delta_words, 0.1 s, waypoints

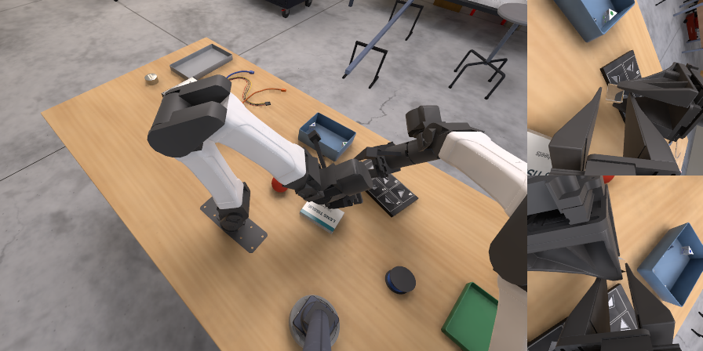R 235 549 407, -57 76 30, -22 -49 84, 27. L 220 549 406, 58 64 50, 79 -60 -15, 34. Camera 634, 0 82 57, 100 0 0

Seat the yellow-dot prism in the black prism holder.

R down 2 tipaway 0 close 1 L left 4 up 4 near 2 tipaway 0 open 1
